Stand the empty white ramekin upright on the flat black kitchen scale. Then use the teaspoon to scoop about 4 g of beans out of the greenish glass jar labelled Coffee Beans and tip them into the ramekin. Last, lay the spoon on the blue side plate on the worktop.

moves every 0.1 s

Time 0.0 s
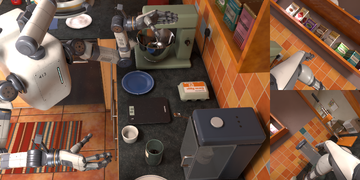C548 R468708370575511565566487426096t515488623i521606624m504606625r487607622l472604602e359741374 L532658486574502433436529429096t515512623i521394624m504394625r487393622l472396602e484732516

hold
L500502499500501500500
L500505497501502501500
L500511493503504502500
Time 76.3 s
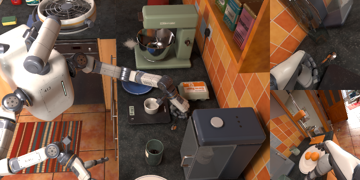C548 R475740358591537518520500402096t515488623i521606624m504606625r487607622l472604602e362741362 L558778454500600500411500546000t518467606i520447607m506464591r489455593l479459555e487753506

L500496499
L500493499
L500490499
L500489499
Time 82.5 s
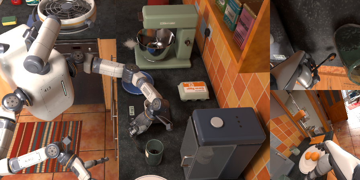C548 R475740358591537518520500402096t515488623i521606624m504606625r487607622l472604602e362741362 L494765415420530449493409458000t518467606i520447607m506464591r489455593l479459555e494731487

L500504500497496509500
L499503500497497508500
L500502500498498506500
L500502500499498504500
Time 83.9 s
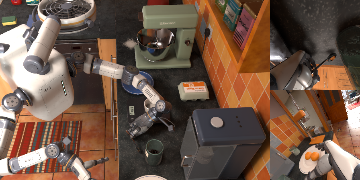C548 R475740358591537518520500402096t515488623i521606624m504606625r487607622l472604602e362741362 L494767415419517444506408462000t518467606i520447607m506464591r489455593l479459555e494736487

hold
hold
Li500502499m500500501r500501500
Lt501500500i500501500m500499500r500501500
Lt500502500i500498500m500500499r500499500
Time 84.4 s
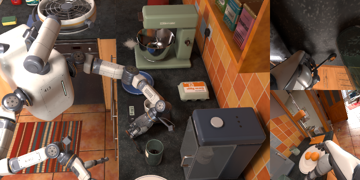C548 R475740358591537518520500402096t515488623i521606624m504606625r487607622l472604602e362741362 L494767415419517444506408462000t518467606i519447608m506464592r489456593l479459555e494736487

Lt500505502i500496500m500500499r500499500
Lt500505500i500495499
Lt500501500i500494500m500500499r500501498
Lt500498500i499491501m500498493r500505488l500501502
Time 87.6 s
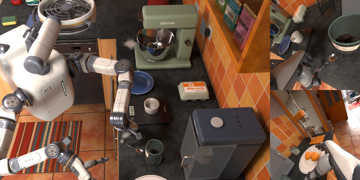C548 R475740358591538518520500402096t515488623i521606624m504606625r487607622l472604602e362742362 L492768412479596483440474424014t517474607i517432608m506457575r490460567l479461560e488709468

L497503498511495488500e481486472
L498504498510496488500
L499507498508497490500
L498510498506498494500
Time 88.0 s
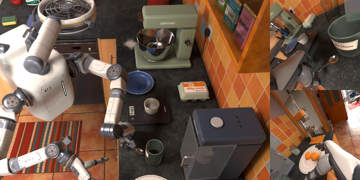C548 R475740358591537518520500402096t515488623i521606624m504606625r487607622l472604602e362741362 L491770412496600498443496418014t517474607i517432608m506457575r490460567l479461560e481706457

L499511500503499497500
L499511500
L500509500500500500500
L500505500
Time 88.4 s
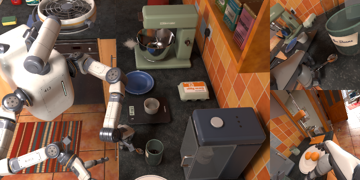C548 R475740358591537518520500402096t515488623i521606624m504606625r487607622l472604602e362741362 L491775412499600501444500417014t517474607i517432608m506457575r490460567l479461560e480709455

L500502500
hold
hold
L501501499501500499500
L502502497
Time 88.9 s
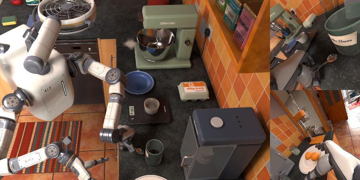C548 R475740358591537518520500402096t515488623i521606624m504606625r487607622l472604602e362741362 L492775412500600501443501418014t517474607i517432608m506457575r490460567l479461560e479709454

L503503496501499498500
L503503497501499498500
L502504498501500499500
L501506499
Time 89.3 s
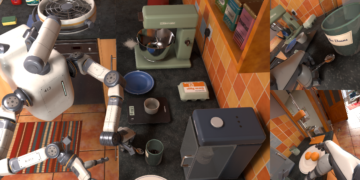C548 R475740358591537518520500402096t515488623i521606624m504606625r487607622l472604602e362741362 L493777410502600503444503417014t517474607i517432608m506457575r490460567l479461560e478711452

L501507500
L500507500
L500506500
L500505500t500501500
L500504500t500498500i501504499m500500498r500500498l500500499
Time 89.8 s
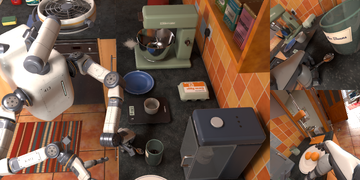C548 R475739358591537518520500402096t515488623i521606624m504606625r487607622l472604602e362741362 L493779410502600503444503417014t517474606i517432607m506457575r490460567l479461560e478712452

L500503500t500496499i501506498m501500497r500500497l501500497
L500502500t501494499i501507498m501500497r500500497
Li501503499m500500497r500500497l501499497
Lt500504502i499495502m500500502r500500502l500500502
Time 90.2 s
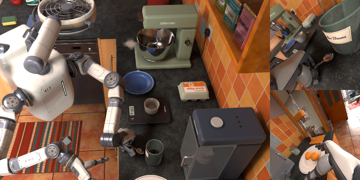C548 R475740358591537518520500402096t515488623i521606624m504606625r487607622l472604602e362741362 L493779410502600503444503417006t517469604i518439606m507457571r490460563l479461557e478713452

Lt500506503r500500502l500500502
Lt500507503
Lt500499502i500504501r500500501l500500501
Li500504500
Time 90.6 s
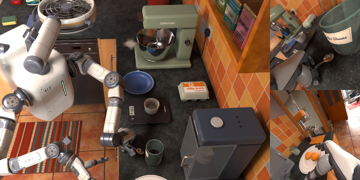C548 R475739358591537518520500402096t515488623i521606624m504606625r487607622l472604602e362741362 L493779411502600503444503417011t517472606i517434607m507457574r490460565l479461559e478712452

L499502500t500497501i500505501
Lt500497500i500505500
L500501501t500497500
Lt500497500i500505500
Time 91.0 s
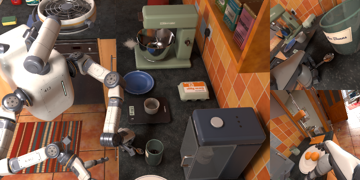C548 R475740358591537518520500402096t515488623i521606624m504606625r487607622l472604602e362741362 L493779411502600503444503417004t517468606i518441608m507457574r490460566l478461559e478712452

Lt500497500i500505500
hold
Lt500497500i500505500
L500502499t500499500i500502500
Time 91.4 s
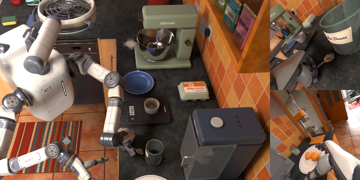C548 R475740358591537518520500402096t515488623i521606624m504606625r487607622l472604602e362741362 L493779411502600503444503417000t517465606i519445608m507457574r490460566l478461559e478712452

Li500502499
Lt501496497i501504497m500500498r500500497l500499498
L499501500t501494497i501506497m500500497l501500497
L499501500i501506497m500500497r500500497l501499497
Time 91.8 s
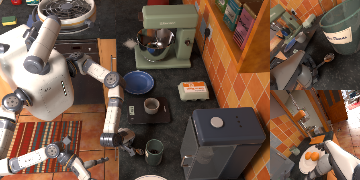C548 R475740358591537518520500402096t515488623i521606624m504606625r487607622l472604602e362741362 L493779411502600503444503417000t517465606i519445607m507457572r490460564l478461558e478712452

Lt501493497i501507497m500500497r500500497l501499498
Lm500500497r500500497l501499498
Lm500500497r500500497l500500498
hold
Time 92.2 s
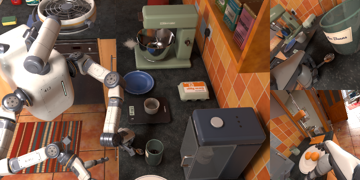C548 R475740358591537518520500402096t515488623i521606624m504606625r487607622l472604602e362741362 L493779411502600503444503417000t517465606i519445608m507457569r490460561l479460555e478712452

Lm500500497r500499497l500500498
hold
hold
Lm499500503r499500503l500500499
hold
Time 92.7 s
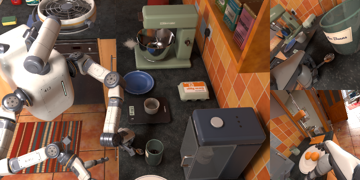C548 R475740358591537518520500402096t515488623i521606624m504606625r487607622l472604602e362741362 L493779411502600503444503417000t517465606i519445608m507457566r490459558l479460553e478712452

hold
Lm499500503r499500503
Lm499500503r499500503
Lr499500503
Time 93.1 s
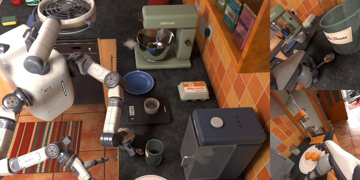C548 R475740358591537518520500402096t515488623i521606624m504606625r487607622l472604602e362741362 L493779411502600503444503417000t517465606i519445608m505457571r489459563l478460552e478712452

Lm500500503r499500503
Lm500499503r499500503
L500502500m500499503r500500503
Lm500499503r500500503
Lm500499503r500500503
Lm500499503r500500503
Li501506497m500503499r501502499
Lm500499503r501499503
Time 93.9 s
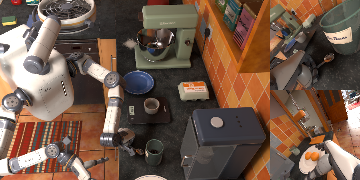C548 R475740358591537518520500402096t515488623i521606624m504606625r487607622l472604602e362741362 L493779411502600503444503417000t517465606i519445608m506458575r489460568l478460552e478712452

Lm500499503r500499503
Lm500499503r499500503
Lm500499503r499499503
Lm499499503r499499503
Lm499499503r500499503
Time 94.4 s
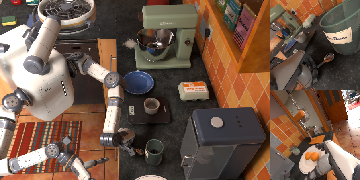C548 R475740358591537518520500402096t515488623i521606624m504606625r487607622l472604602e362741362 L493779411502600503444503417000t517465606i519445608m506457579r488459573l478460552e478712452

Lm499499503r500499503
Lm500499503r500499503
Lm500499503r500499503
Lm500499503r500499503
Lm500498503r500499503
Lm500498504r500499503
Lm500503500r501502500
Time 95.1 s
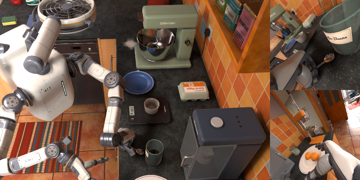C548 R475740358591537518520500402096t515488623i521606624m504606625r487607622l472604602e362741362 L493779411502600503444503417000t517465606i519445608m506456584r488457580l479460552e478712452

Lm500500502r501500502
Lm500498504r500498503
Lm500498504r499498503
Lm499498504r499498503
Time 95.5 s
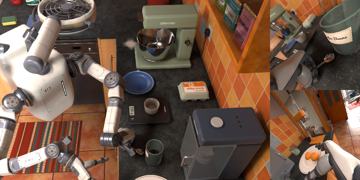C548 R475740358591537518520500402096t515488623i521606624m504606625r487607622l472604602e362741362 L493779411502600503444503417000t517465606i519445608m506456588r488456582l479460552e478712452

Lm499498504r500498503
Lr500498503
Lm500498504r500498503
Lm500498504r500498503
Lr500498503
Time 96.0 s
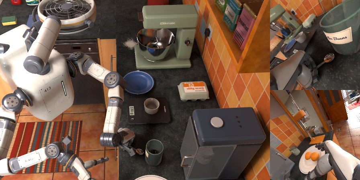C548 R475740358591537518520500402096t515488623i521606624m504606625r487607622l472604602e362741362 L493779411502600503444503417000t517465606i519445608m505455592r488454587l479460552e478712452

Lm500497504r500498503
Lr500498503
Lm500497503r500497503
Lm500503500r500503500
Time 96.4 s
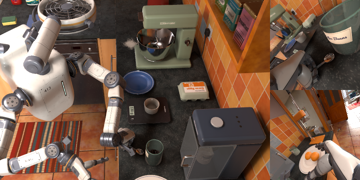C548 R475740358591537518520500402096t515488623i521606624m504606625r487607622l472604602e362741362 L493779411502600503444503417001t517465606i519445608m505452595r488451590l479460552e478712452

Lm500503500r500503500
Lr500503500
Lm500503500r500503500
Li501504498
Lm500503500
hold
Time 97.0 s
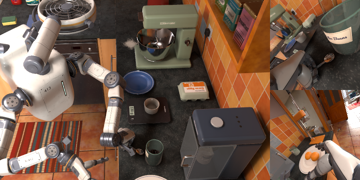C548 R475739358591537518520500402096t515488623i521606624m504606625r487607622l472604602e362741362 L493779411502600503444503417000t518465606i519445608m505457596r488456590l479460552e478712452

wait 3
L500500500
L500499500
L500496500
L500493500
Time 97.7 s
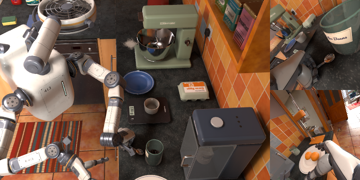C548 R475740358591538518520500402096t515488623i521606624m504606625r487607622l472604602e362741362 L493778411502600503444503417000t517465606i519445608m505458596r488456590l479460552e478712452

L501490500m500503500r500503500
L501489501
L502488502
L502486504m500503500r500503500
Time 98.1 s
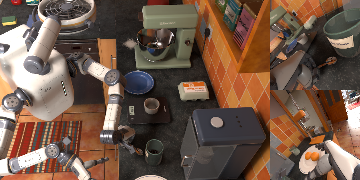C548 R475740358591537518520500402096t515488623i521606624m504606625r487607622l472604602e362741362 L493773411502600503444503417000t518464606i519445608m505461596r488459590l479460552e478710453

L502485504
L503486504m500503500r501503500
L502489503
L501493502
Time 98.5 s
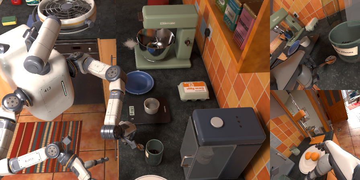C548 R475740358591537518520500402096t515488623i521606624m504606625r487607622l472604602e362741362 L494767413502600503444503417000t518464606i519445608m505463596r489462591l479460552e479706455

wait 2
L500500500
hold
L500500501
R502500502 L500498503500501500500
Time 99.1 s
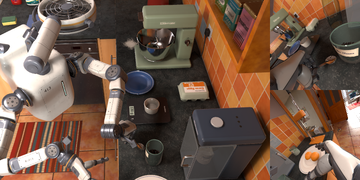C548 R475740358591537518520500402096t515488623i521606624m504606625r487607622l472604602e362741362 L494766413502600503444503417000t518464606i519445608m505464596r489462590l479460552e479706456

R504501503 L500496505500502500500
R506502506 L501492509500504500500e502485510
R509502509 L501489513499505500500e502478514
R512503513 L501485518499507500500e504476521
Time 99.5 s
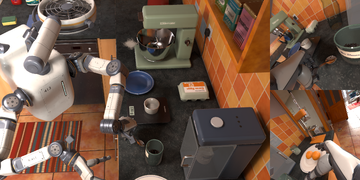C548 R477740361591537518520500402096t515488623i521606624m504606625r487607622l472604602e366743362 L495763417502600502440503420000t518464606i519445608m505464596r489462590l479460552e481700460

R515503515 L500482521499509500500e504474526
R517504516 L500481524499510501500e504475530
R517503517 L501481526499511501500
R517504517 L501482527499512500500
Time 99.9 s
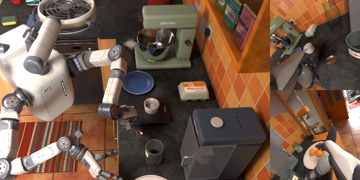C548 R484742368591537518520500402096t515488623i521606624m504606625r487607622l472604602e375746364 L495755427502600500428501431000t518464606i519445608m505464596r489462590l479460552e483690474

R517504516 L501483528499512500500
R516504516 L501485530499513501500
R517504517e521502506 L501486531499513501500
R517504517 L501486532499513500500
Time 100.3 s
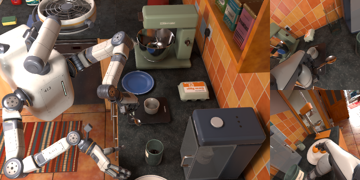C548 R492744375591537518520500402096t515488623i521606624m504606625r487607622l472604602e384748367 L495748440501600497416499446000t518464606i519445608m505464596r489462590l479460552e485686493

R517503516 L501486533499514500500
R517504517 L501486533499514500500
R516504517 L501487532499514501500
R516504516 L501487532499514501500
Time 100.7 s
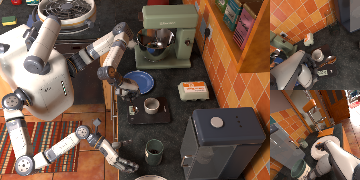C548 R499745383591537518520500402096t515488623i521606624m504606625r487607622l472604602e393750371 L495742455500600495406498465000t518464606i519445608m505464596r489462590l479460552e485690515

R516504515e518500509 L501487530499513500500
R513503513 L501490526499511500500
R510502510 L501492521500509500500
R507501507 L500494514500506500500
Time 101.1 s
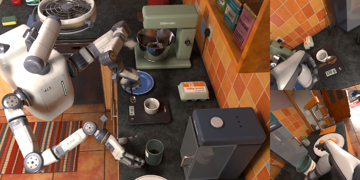C548 R505746388591537518520500402096t515488623i521606624m504606625r487607622l472604602e400751375 L496738466499600493402498482000t518464606i519445608m505464596r489462590l479460552e481699532

R505501504 L500496508500504500500
L500498504
hold
R500500500
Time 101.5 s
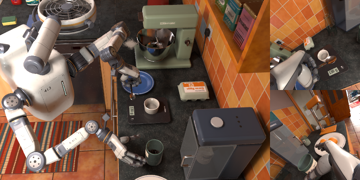C548 R506747389591537518520500402096t515488623i521606624m504606625r487607622l472604602e401751376 L495736468499600493401498486000t518464606i519445608m505464596r489462590l479460552e480702534

hold
R501500501
R504502501
R509505502
R517509504
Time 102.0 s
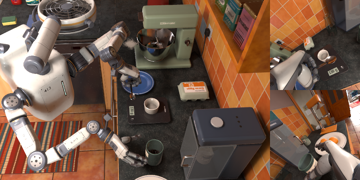C548 R508748390591537518520500402096t515488623i521606624m504606625r487607622l472604602e403751377 L495736468499600493401498486000t518464606i519445608m505464596r489462590l479460552e480702534

R523513505
R522516505
R518516504e512500510
R514516503 L500500500
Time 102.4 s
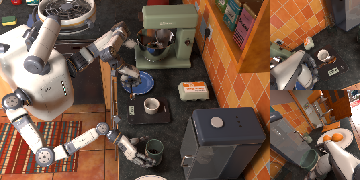C548 R518754392591537518520500402096t515488623i521606624m504606625r487607622l472604602e409752382 L495737468499600493401498486000t518464606i519445608m505464596r489462590l479460552e480702534

R510514502
R507511501
R504507500
hold
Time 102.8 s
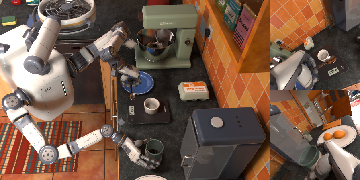C548 R521758393591537518520500402096t515488623i521606624m504606625r487607622l472604602e410753385 L496737468499600493401498486000t518464606i519445608m505464596r489462590l479460552e480702534

hold
R500500500
hold
Rt500505501i500495501m500495500r500495500l500497502
hold
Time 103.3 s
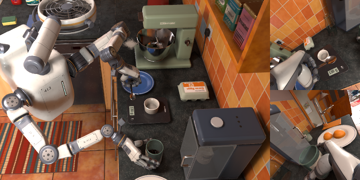C548 R521759393591537518520500402096t515489623i521604625m504605625r487606622l472604603e410754385 L496737468499600493401498486000t518464606i519445608m505464596r489462590l479460552e480702534

Ri500493501m500495500r500495500l500497502
Rt500506500i500494500m500495500r500495500l500496502
Rt500506500i500495500m500495500r500495500
Rt500506500i500496500m500495500r500495500l500497501
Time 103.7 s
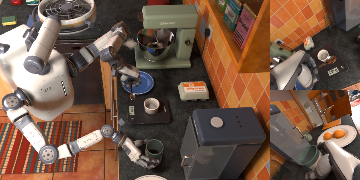C548 R521759393591537518520500402087t515496624i521596626m504599625r488599622l472599605e410754385 L495737468499600493401498486000t518464606i519445608m505464596r489462590l479460552e480702534

Rt500506500i500495500m500495500r500495500l500499501
Rt500506500i500495500m500495500r500495500
Rt500506500i500496500m500495500r500495500l501491504
Rt500506500i500495500m500495500r500495500l500499501
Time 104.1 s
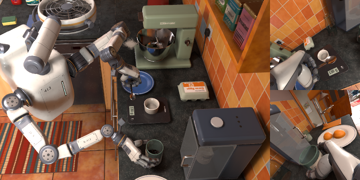C548 R521759393591537518520500402073t515503624i521590625m504592625r488592622l472596607e410754385 L495737468499600493401498486000t518464606i519445608m505464596r489462590l479460552e480702534

Rt500501500i500495500m500495500r500495500l500498501
Rt500499500i500501500m500495500r500495500l500495501
Rt500502500i500499500m499500500r499500500
Rt500515500i500495500m500499500r500499500l500493501
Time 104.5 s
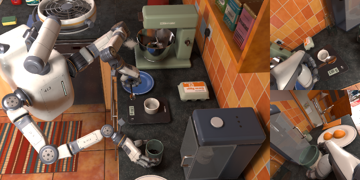C548 R521759393591537518520500402071t515503624i521589625m504588625r487588622l472589609e410754385 L495737468499600493401498486000t518464606i519444608m505464596r489462590l479460552e480702534

Rt501526499i500488500m500496500r500498500
Rt502532496i500484499m501491499r501495500
Rm500491499
Ri499483499m500490499l500499500
Rt501530496
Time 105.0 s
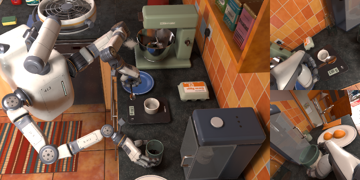C548 R521759393591537518520500402067t516507624i521588625m504589625r488589622l472585609e410754385 L495737468499600493401498486000t518464606i519445608m505464596r489462590l479460552e480702534

hold
Rr500495500
hold
R499497500
R498492499
R497484499
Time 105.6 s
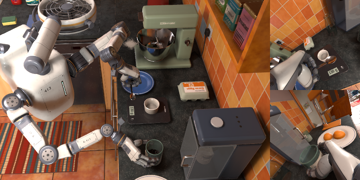C548 R521757392591538518520500402067t515507624i520588625m504588625r487589622l472584609e410753385 L496737468499600493401498486000t518464606i519444608m505464596r489462590l479460552e480702534

R495478500
R494475501498500499500
R494476503495500499500e501489494
R495480507492501498500
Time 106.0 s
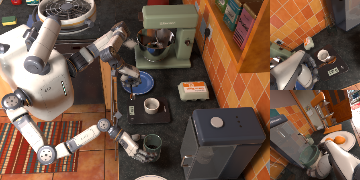C548 R518747393591537516519495402067t515507624i520588625m503588625r487589622l472584609e410750382 L496737468499600493401498486000t518464606i519445608m505464596r489462590l479460552e480702534

R496486511488501497500
R498491516485501497500
R499494517483501496500
R499495518482501496500
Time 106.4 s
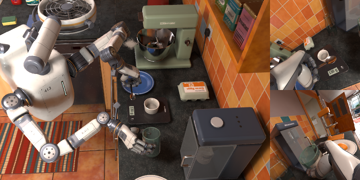C548 R517743400594535506517471406067t515506624i520588625m503588625r487588622l472584609e413749384 L496737468499600493401498486000t518464606i519445608m505464596r489462590l479460552e480702534

R499495518482502496500e507498507
R499494518482502496500e508496507
R499494519481501496500e508497507
R498496518482501496500e507499507
